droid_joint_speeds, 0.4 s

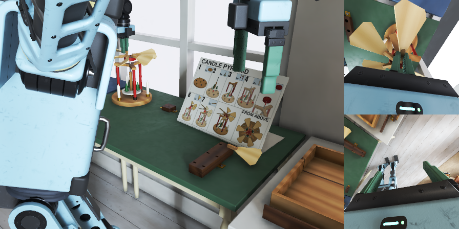R joints -1 126 36 118 -53 87 -137, 352 -320 456, 0 0 -100, 0 -100 0, 110. L joints 61 110 -72 69 112 -74 89, 175 795 253, 0 0 -100, 75 66 0, 9. Torso joints 486. Base. Camera 129 -806 613, 16 90 -41, 98 -18 0

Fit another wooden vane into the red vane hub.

[0.00, 0.00, 0.00, 0.00, 0.00, 0.00, 0.00, 0.00, 0.00, -0.02, -0.06, -0.01, 0.02, 0.05, -0.01, 1.00, 0.000, 0.000, 0.000, 0.000]
